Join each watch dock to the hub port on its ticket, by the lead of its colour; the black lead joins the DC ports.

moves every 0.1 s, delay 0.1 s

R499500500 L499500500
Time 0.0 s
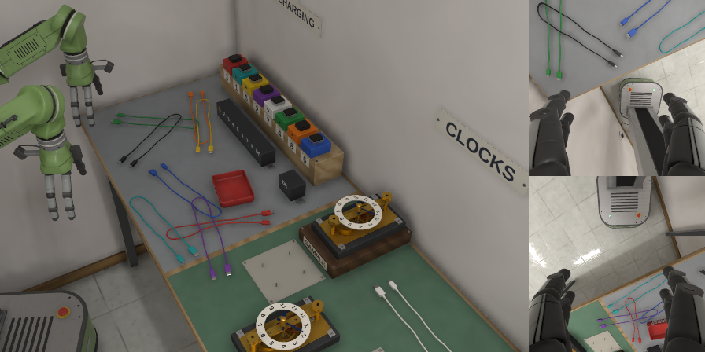C542 R383735499500600500495500600126t518426647i518574647m482574647r482426647e315690467 L376735585500600500505500400126t518574647i518426647m482426647r482574647e306696563

hold
R499499499
R499499499 L499499499
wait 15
R499502500 L499502500
R499508500e500508500 L499508500e500508500
R499515499e500516500 L499515500e500516500
R499522499e499522500 L499522499e499522500
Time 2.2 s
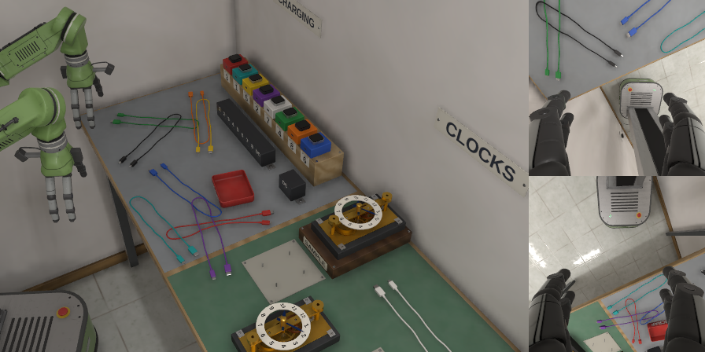C542 R383739499500600500495500600126t518426647i518574647m482574647r482426647e315693467 L376739585500600500505500400126t518574647i518426647m482426647r482574647e306700563

R499525500e499524500 L499525499e499524500
R499524500e500524500 L499524499e500524500
R499523500e500523500 L499523500e500524500
R499522500e500523500 L499522500e500523500
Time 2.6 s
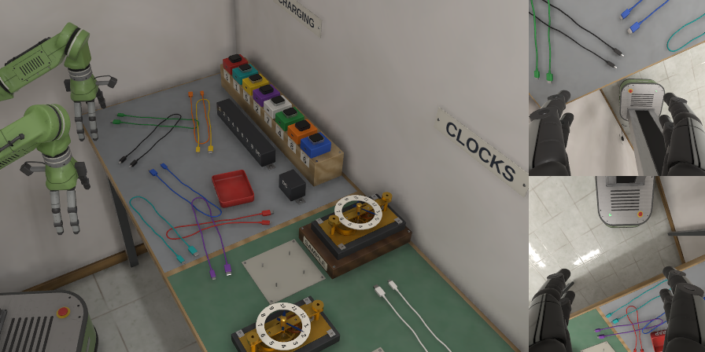C542 R383750499500600500495500600126t518426647i518574647m482574647r482426647e315703467 L376750585500600500505500400126t518574647i518426647m482426647r482574647e306711563

R499521500e500522500 L499521500e500522500
R499521500e500522500 L499521500e500522500
R499519499e500520500 L499518500e500520500
R499512499e500515500 L499511500e501515500
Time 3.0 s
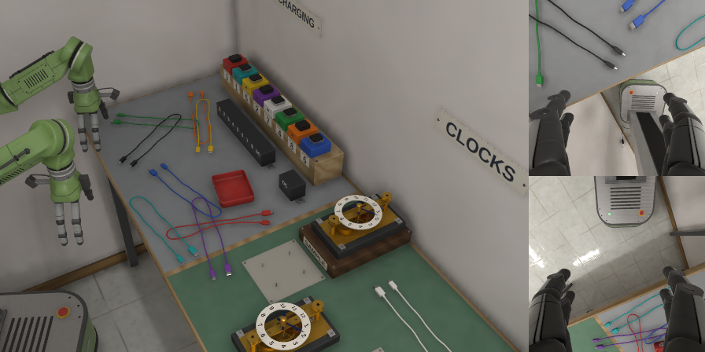C542 R383759499500600500495500600126t518426647i518574647m482574647r482426647e315713467 L376759585500600500505500400126t518574647i518426647m482426647r482574647e306720563

Re500507500 L499504499e501507501
Le500502500
hold
R499500500
hold
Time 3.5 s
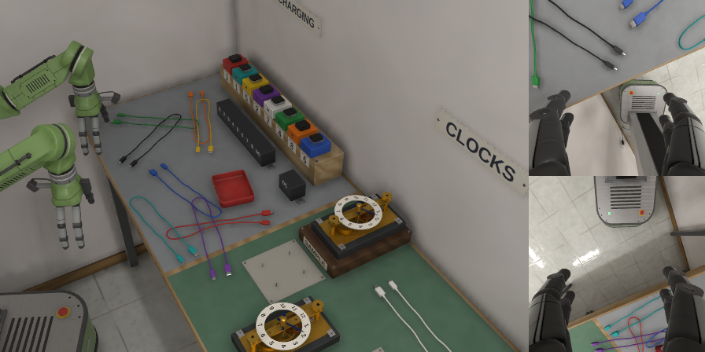C542 R383760499500600500495500600126t518426647i518574647m482574647r482426647e315715467 L376760585500600500505500400126t518574647i518426647m482426647r482574647e306722563

R500500499500498500500t500504500i500496500m500496500r500504500 L501499498500498500500t500496500i500504500m500504500r500496500
R503499496500491500500t500509500i500491500m500491500r500509500e500501500 L508499492500493500500t500490500i500510500m500510500r500490500e505498501
R507498493500482500500t500512500i500489500m500489500r500511500e504498501 L518498485500488500500t500488500i500512500m500512500r500488500
R512498490500472500500t500510500i500489500m500489500r500511500e508497502 L531497479500483500500t500490500i500511500m500511500r500489500
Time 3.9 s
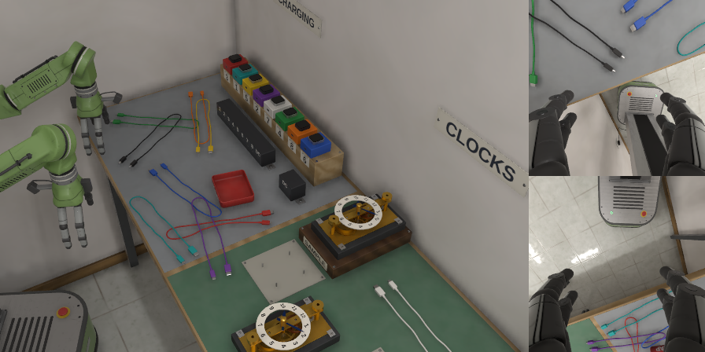C542 R384760497500600500482500598115t518435647i518565647m482565647r482435647e316714467 L380760581500600500514500401114t518565647i518435647m482435647r482565647e309721564

R517498488500463500500t500507500i500489500m500489500r500511500e511497503 L540497473500478499500t500493500i500511500m500511500r500489500
R523497486500457500500t500505500i500489500m500489500r500511500 L542496465500472499500t500494500i500511500m500511500r500489500
R525496485500453499500t500505500i500489500m500489500r500511500 L540494459500468499500t500495500i500511500m500511500r500489500
R525495485500451499500t500506500i500489500m500489500r500511500 L535494454500464499500t500494500i500511500m500511500r500489500
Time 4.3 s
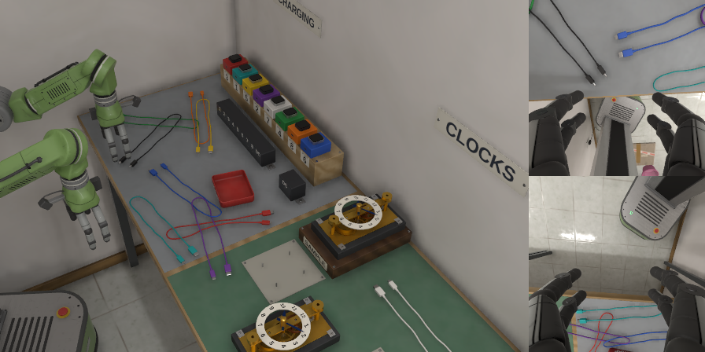C542 R394759492500600500428499570093t518443647i518552647m482552647r482448647e322711468 L397759567500600500552501414092t518556647i518448647m482448647r482552647e325723564

R525495486500451499500t500507499i500489496m500489496r500511496 L530494452499463499500t500493499i500511495m500511495r500489495
R525495488500451499500t500508500i500489492m500489492r500511492 L529494456499467499500t500492500i500511491m500511491r500489491
R525496490500452499500t500509500i500488486m500488486r500512486 L528495464499473499500t500492500i500512486m500512486r500488486
R523496492500457499500t500509496i500489487m500489487r500511487 L522497474500480499500t500491496i500512488m500512488r500488488
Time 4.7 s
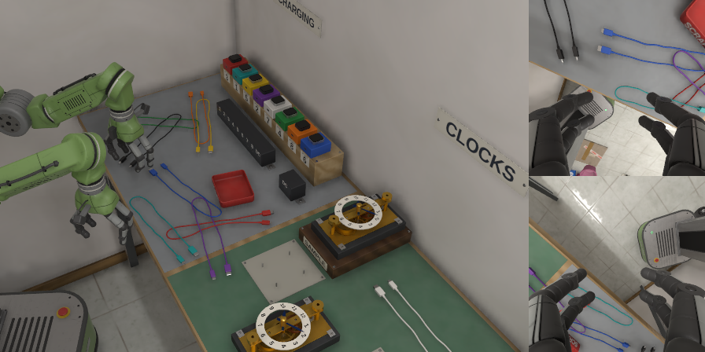C542 R405757486500600501400500504069t518452647i518537639m482537639r482463639e331706469 L411757549500600500586500449068t518547647i518463638m482463638r482537638e340722558

R520497494499464499500t500509493i500489491m500489491r500511491 L513498484500487499500t500491492i500511492m500511492r500489492
R513497496500474499500t500509489i500490496m500490496r500510496 L505498493499494499500t500491489i500510497m500510497r500490497
R507498498500483499500t500511487i500490499m500490499r500510499 Lt500488488i500510499m500510499r500490499
R502498499500492499500t500511491i500488500m500488500r500512500e507516501 Lt500489492i500511500m500511500r500489500e495480501
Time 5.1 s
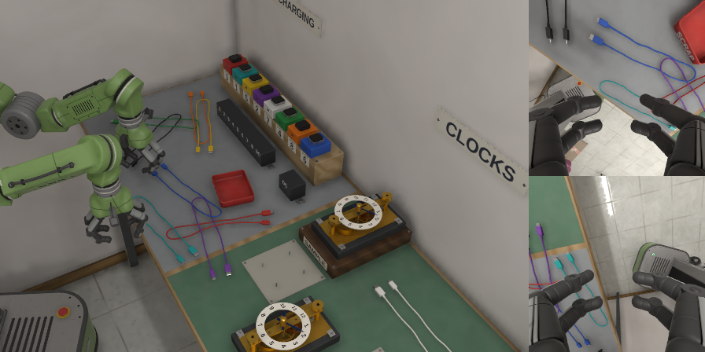C542 R412757484500600500407500463043t518465636i518525631m482525631r482475631e336703469 L415756544500600500591500460042t518534636i518476631m482476631r482524631e343722556

Rt500509495i500495500m500495500r500505500 L498499500500500500500t500491495i500505500m500505500r500495500
Rt500506499i500495500m500495500r500505500 Lt500494498i500505500m500505500r500495500
Rt500505500i500497500m500497500r500503500 Lt500495499
Rt500506500 Lt500493500
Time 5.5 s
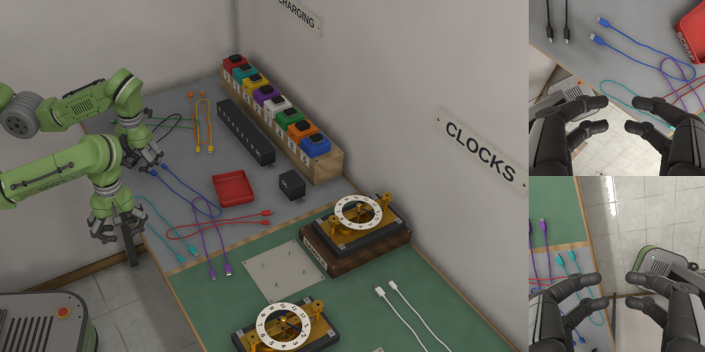C542 R412756484500600500408501462027t518475631i518517631m482517631r482483631e337707470 L414756544500600500592500460025t518524631i518483631m482483631r482517631e344722556

Rt500507500 Lt500494500
Rt500506500 Lt500494500 B502500502
Rt500501499i500499499m500499499r500501499 Lt500498499i500504498m500504498r500496498 B508499507
Rt500504497i500493496m500493496r500507496 Lt500493496i500513493m500513493r500487493 B516499515
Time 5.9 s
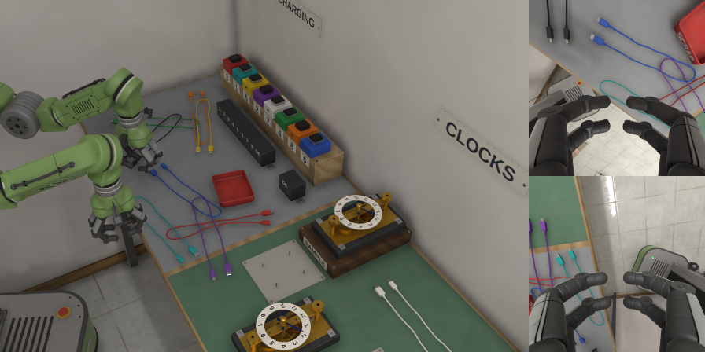C542 R413756485501600500408501461018t518482631i518516631m482516631r482484631e339707470 L415756545500600500592500460017t518518631i518484631m482484631r482516631e344722557

Rt500502500i500501500m500501500r500499500 Lt500499499i500503499m500503499r500497499 B525499523
Ri500502501m500501501r500498501 Lt500499501i500496502m500496502r500504502 B533499530
B540498537
Li500495502m500495502r500505502 B545498542
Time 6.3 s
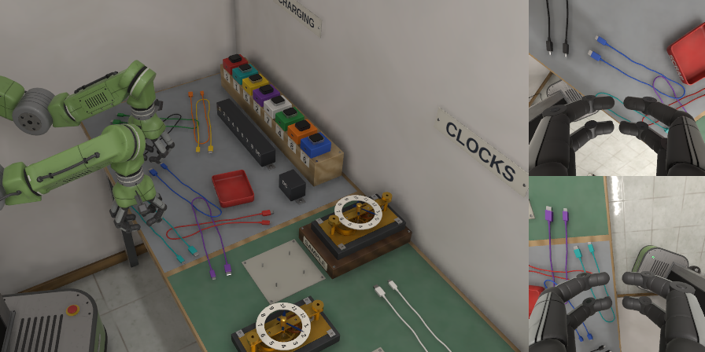C542 R429756496501600500412501453016t518484631i518516630m482515630r482484630e356707475 L425756556500600500595500468014t518516630i518486630m482486630r482514630e354722562

Rm500501500 B550498546
B553498548
B554498550
B554499550
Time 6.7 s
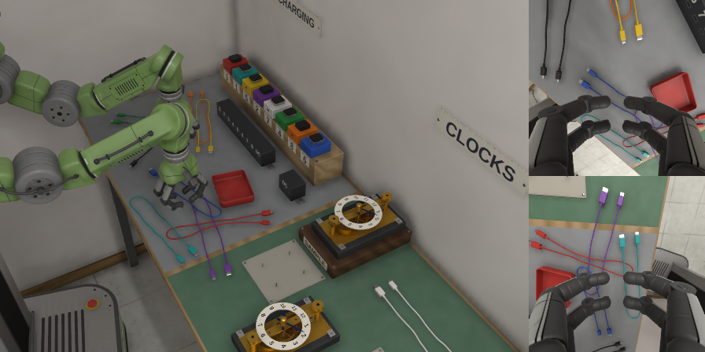C542 R453756517500600500419501441017t518484631i518516631m482516630r482484631e383707486 L440756576500600500598500482015t518516630i518484630m482484630r482516631e369722572

B552499549
B549499546
B545498542
B540498537
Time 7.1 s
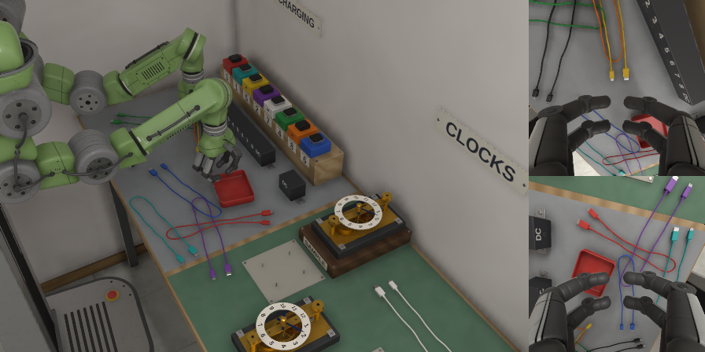C542 R472757542500600500428500430017t518484631i518516631m482516630r482484631e407707501 L452756599500600500600500496015t518516630i518484630m482484630r482516631e381722583

R498499499500500500500 B534498531
B526499524
B518499516
B509499509
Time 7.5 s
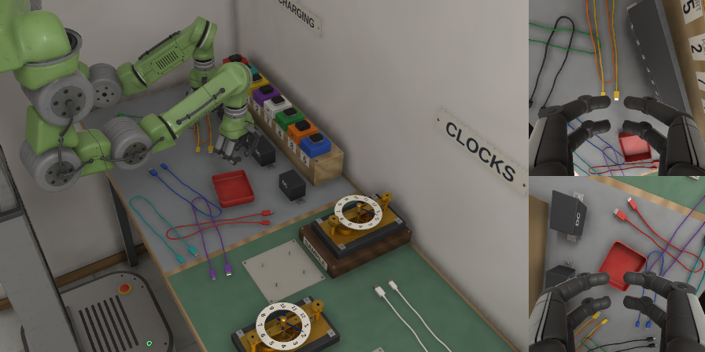C542 R481757556500600500434500425017t518484631i518516631m482516630r482484631e419707510 L457757611500600500600500504015t518516630i518484630m482484630r482516631e387722590

hold
hold
hold
hold
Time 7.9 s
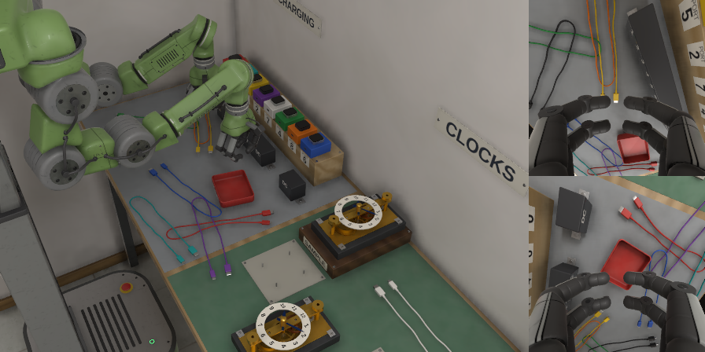C542 R481756556500600500434501425017t518484631i518516631m482516630r482484631e420707510 L456756611500600500600500504015t518516630i518484630m482484630r482516631e387722591

hold
hold
hold
hold
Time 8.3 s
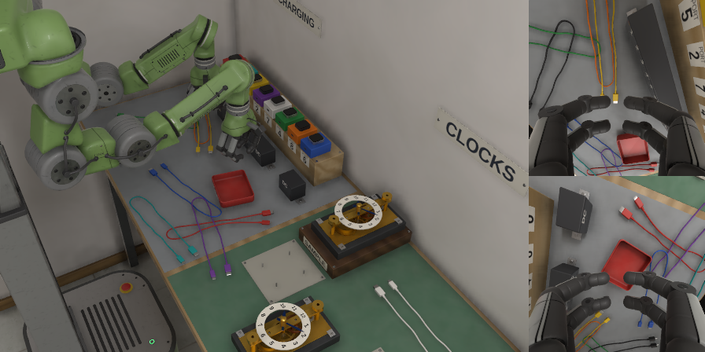C542 R482757557500600500434500425017t518484631i518516631m482516630r482484631e420707511 L457756612500600500600500504015t518516630i518484630m482484630r482516631e387722591

L498500499
R497494498 L498506499502500500500
R496490498 L499515499503500500500e497508497
R497492498 L499526499505500500500e492511495
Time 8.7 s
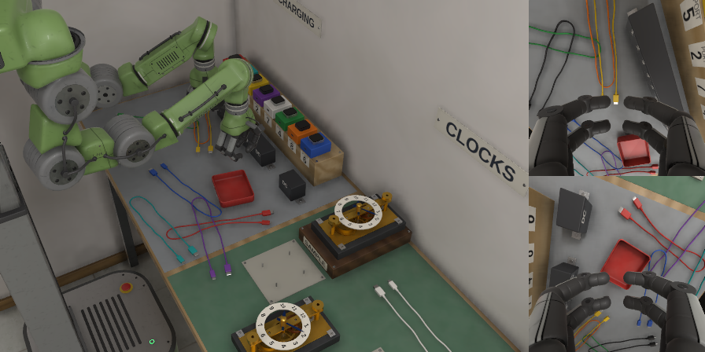C542 R481754556500600500434500425017t518484631i518516631m482516630r482484631e420706510 L456759611500600502600500504015t518516630i518484630m482484630r482516631e387724590

L498534499507500500500
L497536499507500500500
L498533499507500500500
L498526499506500500500
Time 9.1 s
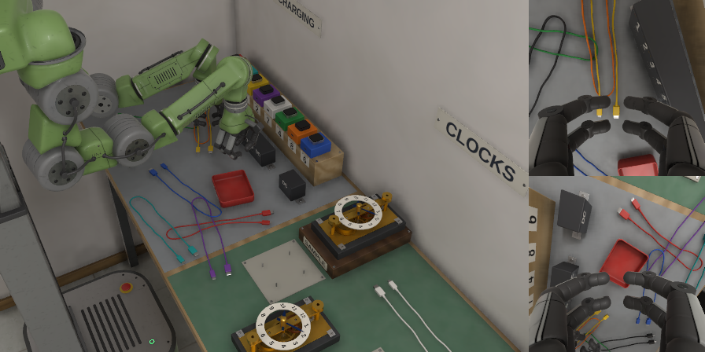C542 R480754556500600500434500425017t518484631i518516631m482516630r482484631e420706510 L456775612499599512600501504015t518516630i518484631m482484631r482516631e383730587

L498517499504501499500
L498509499
hold
L499500499500500500500
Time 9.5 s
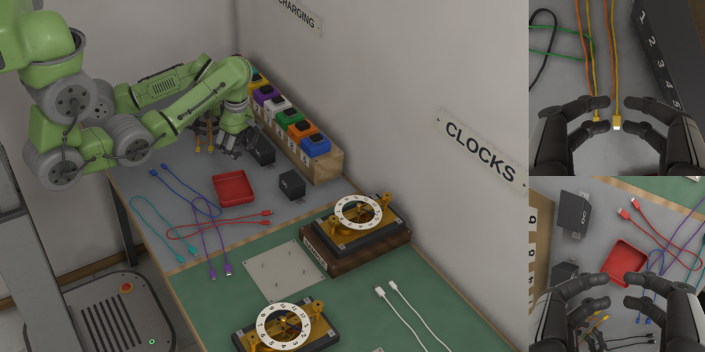C542 R480754556500600500434500425017t518484631i518516631m482516630r482484631e420706510 L456780611500599516600500504015t518516630i518484631m482484631r482516631e381732586

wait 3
L499499500
hold
R498499499 L498498500
hold
hold
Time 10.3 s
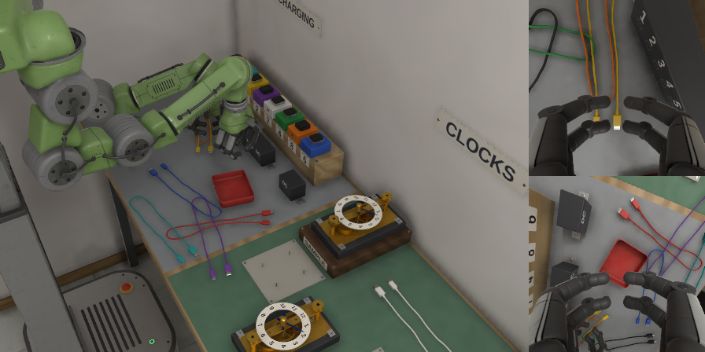C542 R480754556500600500434500425017t518484631i518516631m482516630r482484631e420706510 L455779611500599516600500504015t518516630i518484631m482484631r482516631e381732586

R499499500
hold
L499500500
L499504500
L499508499
L500514499
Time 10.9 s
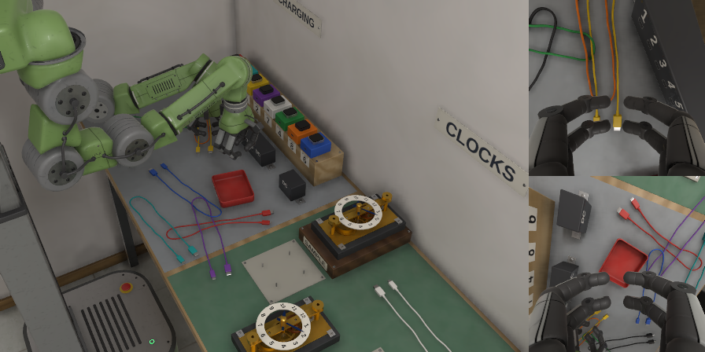C542 R480754556500600500434500425017t518484631i518516631m482516630r482484631e420706510 L455781611499599516600500504015t518516630i518484631m482484631r482516631e381733586

L500518500500499500500
L500518500
L500516500
L499512499
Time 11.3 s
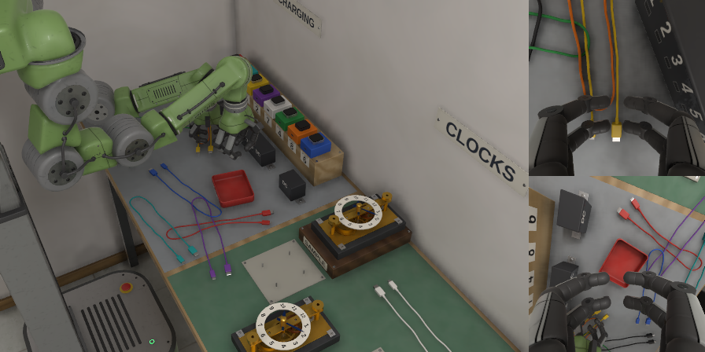C542 R480754556500600500434500425017t518484631i518516631m482516630r482484631e420706510 L456789612499599516600500505015t518516630i518484631m482484631r482516631e381734586

L499507499
hold
L499501500
hold
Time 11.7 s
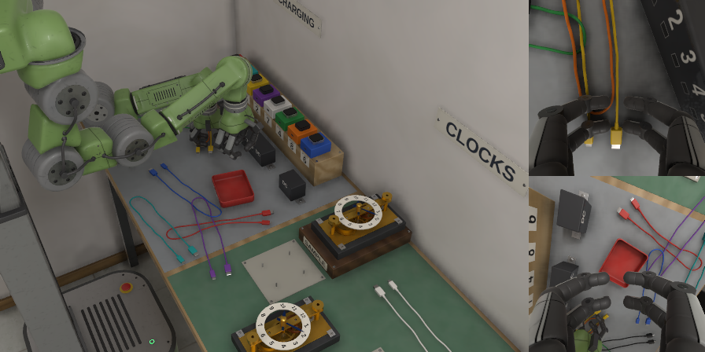C542 R480754556500600500434500425017t518484631i518516631m482516630r482484631e420706510 L456791611499599516600500505015t518516630i518484631m482484630r482516631e381734586

hold
hold
Lt500497500i500503500m500502500r500497500
Lt500495500i500505500m500505500r500495500
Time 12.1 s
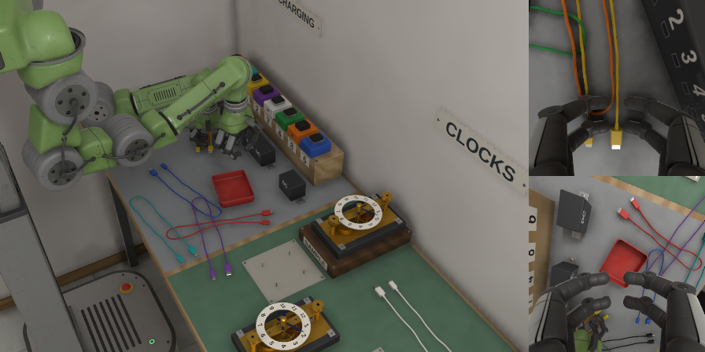C542 R480754556500600500434500425017t518484631i518516631m482516630r482484631e420706510 L456791611499599515600500505014t518515630i518485631m482484630r482515631e381734586

Lt500495500
L499501500t500496500i500505500m500505500r500495500
Lt500497500i500505500m500505500r500495500
L499500500t500497500i500505500m500505500r500495500
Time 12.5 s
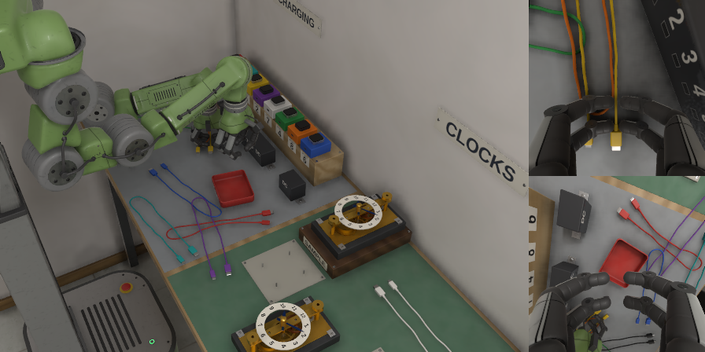C542 R480754556500600500434500425017t518484631i518516631m482516630r482484631e420706510 L456791611499599515600500504003t518510631i518490631m482490630r482510630e381734586

Lt500497500i500505500m500504500r500495500
Lt500496500i500505500m500499500r500501500
Lt500496500i500505500m500499500r500501500
Lt500495500i500506500
Lt500495499i500506499
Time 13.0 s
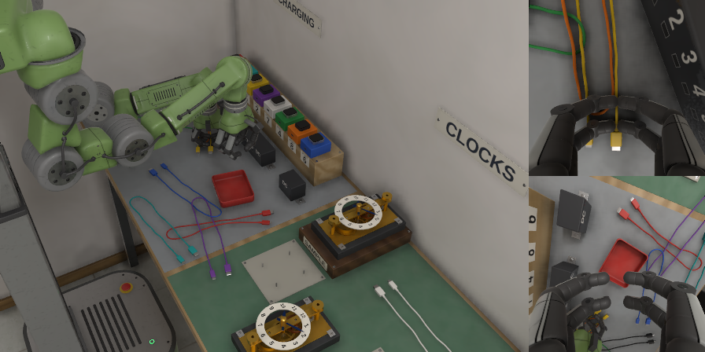C542 R480754556500600500434500425017t518484631i518516631m482516630r482484631e420706510 L456791611499599515600500505000t518507632i518494632m482491630r482509630e381734586

Lt500494498
Lt500495496i500508495m500505498r500495498
Lt500488490i500520485m500516490r500484490
Lt500480482i500530472m500527479r500473479
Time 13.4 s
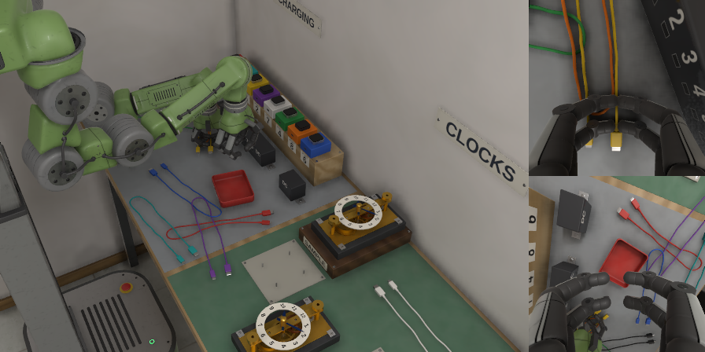C542 R480754556500600500434500425017t518484631i518516631m482516630r482484631e420706510 L456791611499599516600500504000t518506632i518494633m482492630r482508630e381734586

L499499500t500479481i500532469m500528476r500472476
L499491500t500482485i500529475m500524481r500475481
L499480500500498500500m500525480r500475480
L499469499500490500500t500481484i500529474r500474480
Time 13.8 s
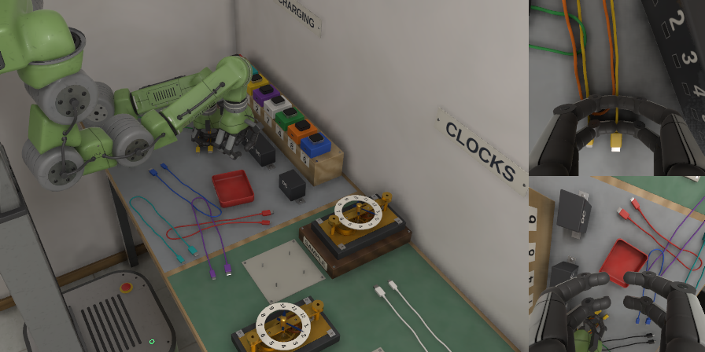C542 R480754556500600500434500425017t518484631i518516631m482516630r482484631e420706510 L456789612499599515600500505000t518504631i518495632m482493629r482507629e381734586

L499464498500480500500i500530473m500526479r500474479
L499471498500468500500t500480483i500530472m500526478r500473478
L498482497499458500500i500531471m500527477r500473477
L498490496499454500500t500480483
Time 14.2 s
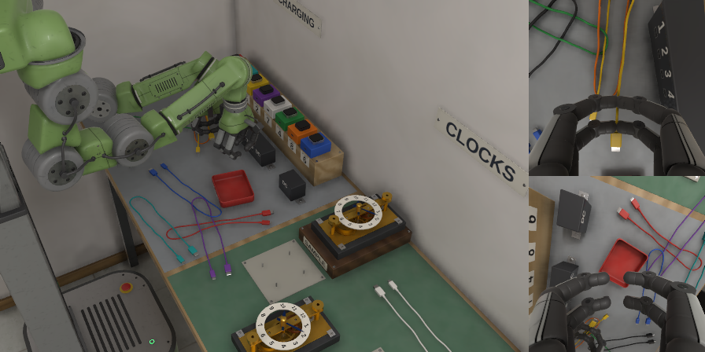C542 R480754556500600500434500425017t518484631i518516631m482516630r482484631e420706510 L455776611494599514592499540000t518504631i518495631m482493629r482507629e385730587

L500492496499454500500t500479482i500532470m500528476r500472476
L500493495499454500500t500479481i500532469m500529475r500471475
L501492494500454499500i500533468r500471474
L502493493500454499500t500478480m500529474
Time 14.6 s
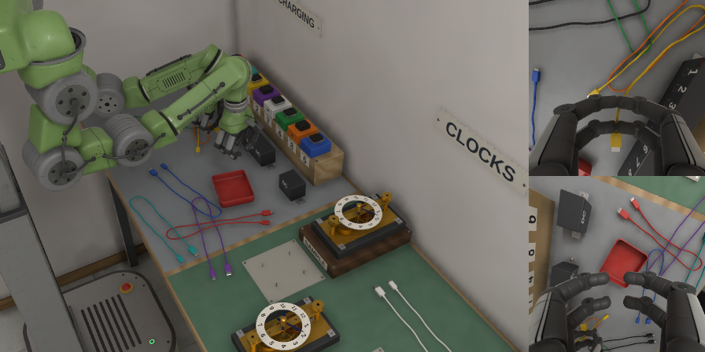C542 R480754556500600500434500425017t518484631i518516631m482516630r482484631e420706510 L455773609488599506545500589000t518504631i518495631m482493629r482507629e390728589

L503494492500453499500i500533467m500530473r500470473
L505496493500453499500t500477479i500534466m500530472r500470472
L506502494500456499500i500534465m500531471r500469471
L508517498500467499500t500477478i500534464
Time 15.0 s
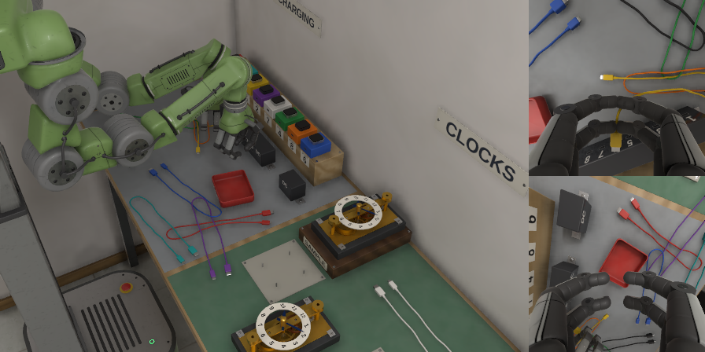C542 R480754556500600500434500425017t518484631i518516631m482516630r482484631e420706510 L457772606488599498477499597000t518504631i518495631m482493629r482507629e392729590

L509530501500479499500i500535464
L508529502500489499500r500469470
L504520502
L501510501
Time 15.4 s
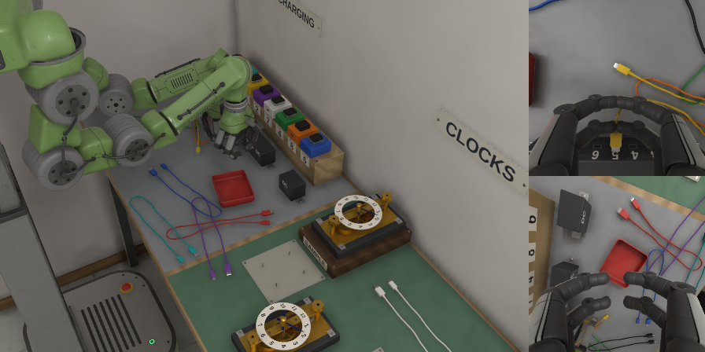C542 R480754556500600500434500425017t518484631i518516631m482516630r482484631e419706510 L461782606489599494451499587000t518504631i518495631m482493629r482507629e394731591

Le501491500
L499500500500500500500
hold
hold
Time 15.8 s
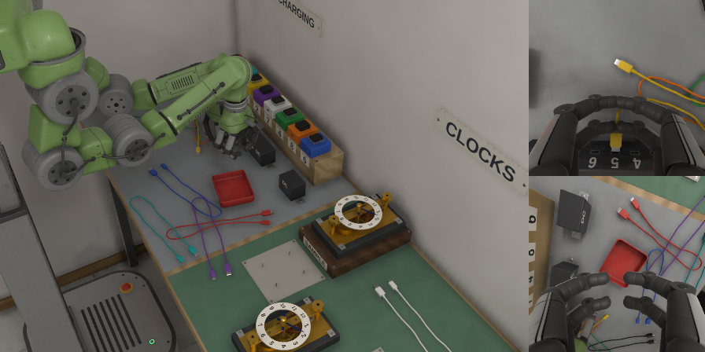C542 R480754556500600500434500425017t518484631i518516631m482516630r482484631e419706510 L461784606489599494451500587000t518504631i518495631m482493629r482507629e394731591

hold
L502499501499500501500
L504500502498500503500
L504501502
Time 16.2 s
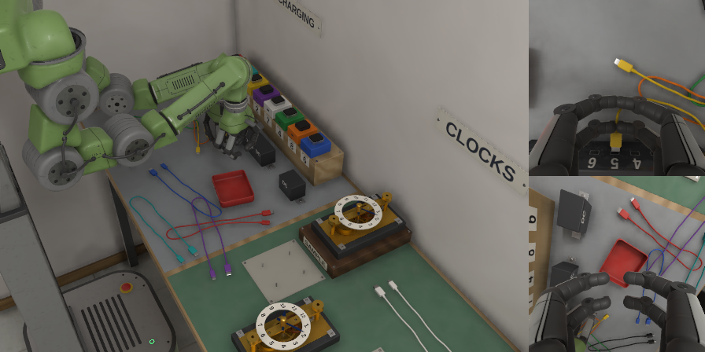C542 R480754556500600500434500425017t518484631i518516631m482516630r482484631e419706510 L462784606488599493451500587000t518504631i518495631m482493629r482507629e396729592

L503502501
L502502501
L501502501
L501502501
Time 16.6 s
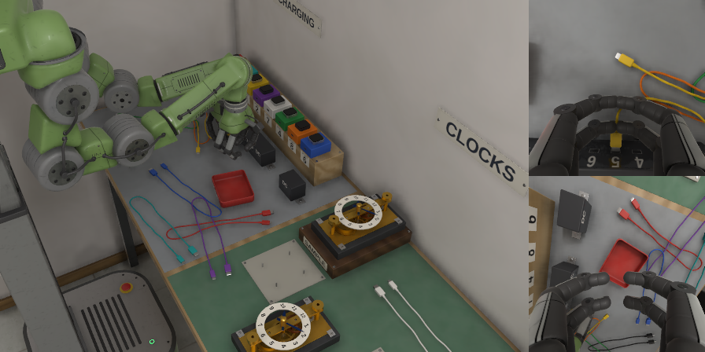C542 R480754556500600500434500425017t518484631i518516631m482516630r482484631e419706510 L464786607486599493451500587000t518504631i518495631m482493629r482507629e398728592

L501501501
L502500502
L502499502
L504497502
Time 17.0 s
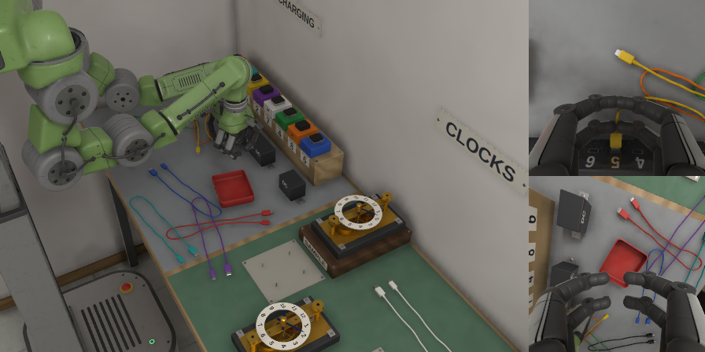C542 R480754556500600500434500425017t518484631i518516631m482516630r482484631e420706510 L464786608486599492451500587000t518504631i518495631m482493629r482507629e399727593

L506496503
L507496504
L507496505
L508496506
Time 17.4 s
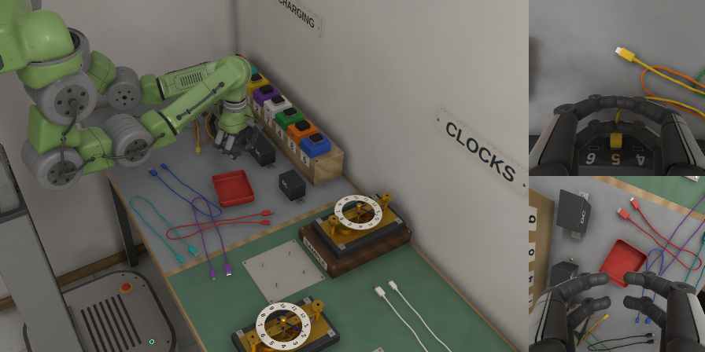C542 R480753556500600500434500425017t518484631i518516631m482516630r482484631e420706510 L465786608486599492451500587000t518504631i518495631m482493629r482507629e400726593

R500500500 L507497505
L506496504
hold
Lm500532470
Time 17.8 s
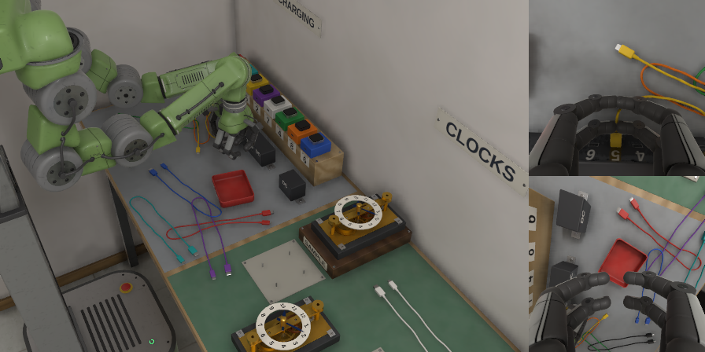C542 R480753556500600500434500425017t518484631i518516631m482516630r482484631e420706510 L466786608486599492451500587000t518504631i518495631m482493629r482507629e401725593

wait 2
L507496505
L508495505
L509495506
Lt500476478r500468470
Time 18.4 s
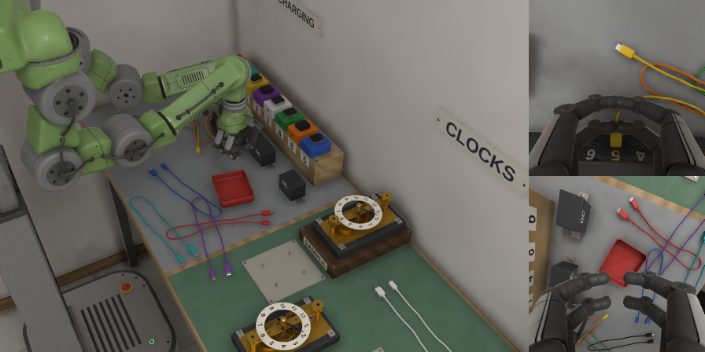C542 R480753556500600500434500425017t518484631i518516631m482516630r482484631e420706510 L466786608486599492451500587000t518504631i518495631m482493630r482507630e401725594

L509495506
hold
Lr500468469
hold
L508496506m500531470r500468470
L504497503t500484485i500527475m500524479r500475479
R500501502 L499499500500500500500t500499495i500507492m500507494r500493494
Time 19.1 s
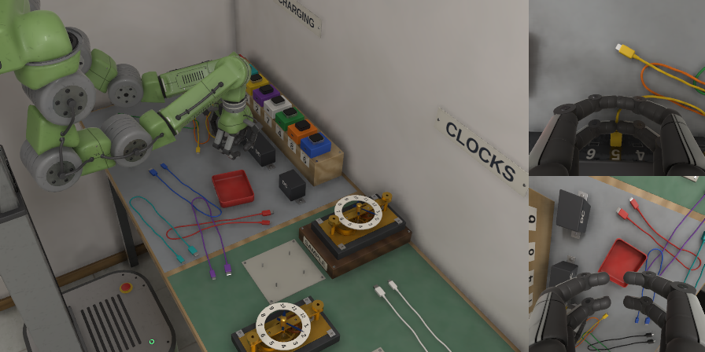C542 R480753555500600500434501425017t518484631i518516631m482516630r482484631e420706510 L466786608486599492451500587000t518504631i518495631m482493630r482507630e401725593

R493502504499500499500 L499499499t500510500i500491499m500493500r500507500
R483504506e490509499 L498498499t500511501i500488500m500490501r500510501
R470507510499500498500e485514497 L495489497m500489502r500510502
R462510513498500498500 L492480495t500504501m500491502r500508502
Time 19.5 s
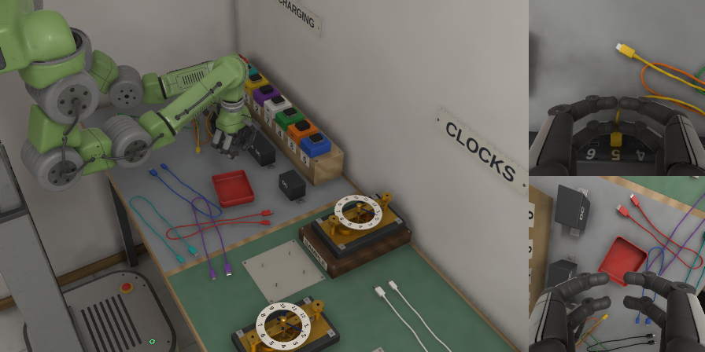C542 R476755558501600499434500425017t518484631i518516631m482516630r482484631e416710509 L466785608486599492451500587009t518514630i518488630m482487630r482513630e400727593

R465508512498500498500 L491477497500502500500t500501500m500498500r500502500
R473508510498500499500 L491479500500503500500m500501500
R478506509499500499500 L493479502500504500500r500498500
R479506510499500499500 L494480503500504500500
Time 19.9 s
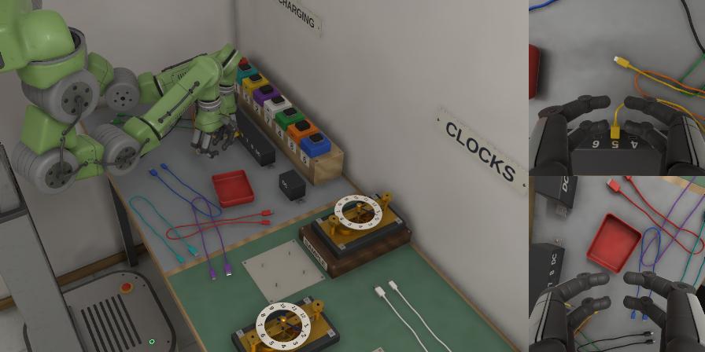C542 R462759563504600496434500425017t518484631i518516631m482516630r482484631e410712508 L463776608486599493453500588016t518516631i518484631m482483631r482517631e398727593

R477507511499500499500 L491479506500507500500r500499500
R470509515498500498500 L479479518501519499500
R462511519498500497500 L465479531501531497500
R454514519498500497500 L458479541501539496500
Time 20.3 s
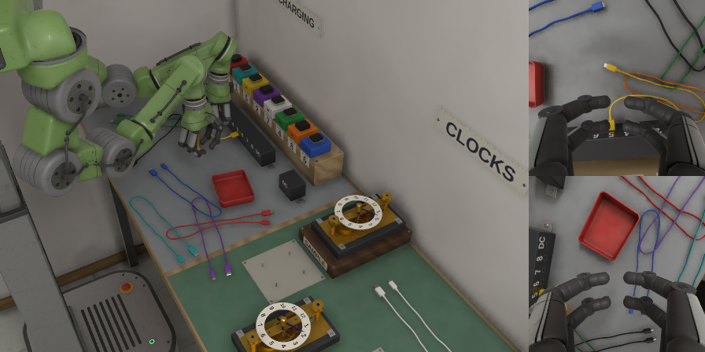C542 R451763569507600493434500425017t518484631i518516631m482516630r482484631e406715508 L456768613487599496473500596016t518516631i518484631m482484631r482516631e391723593

R449517516498500497500 L455480548500546496500
R456523511498500498500 L455482552500550495500
R469530508498500499500 L457483552499551495500
R482529504 L461484548499547496500
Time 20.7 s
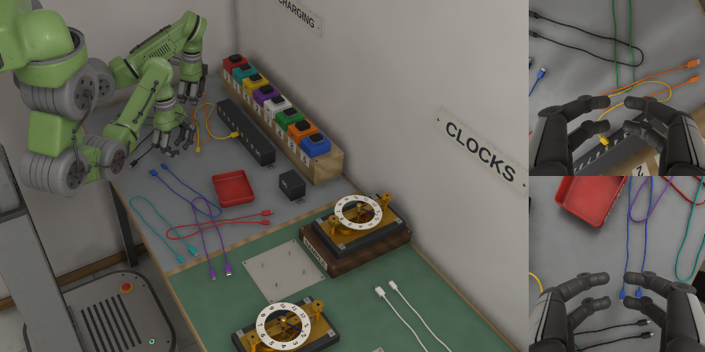C542 R432771575512599490434500425017t518484631i518516631m482516630r482484631e402720509 L437760634494600502540500592016t518516631i518484631m482484631r482516631e376719596

R492523501 L465486543498543497500
R498513499 L472488534498535498500
R500505499 L480491523499524499500
L489494512500514500500
